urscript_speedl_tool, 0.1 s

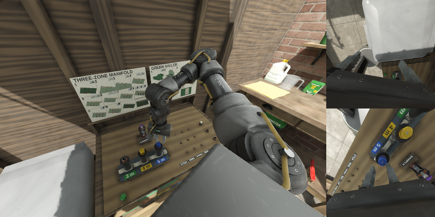R -16 512 350, 0 100 0, -97 0 25, 31. L -523 349 -23, 0 100 0, -7 0 100, 110. Base. Camera 694, 0 64 77, 100 0 0

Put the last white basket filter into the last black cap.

speedl(in_tool([-0.172, -0.127, 0.002, 0.00, 0.00, 0.00]), a=5) # right
rq_move(183) # right
speedl(in_tool([0.000, 0.000, 0.000, 0.00, 0.00, 0.00]), a=5) # left
rq_move(0) # left
set_base([0.000, 0.000, 0.00])
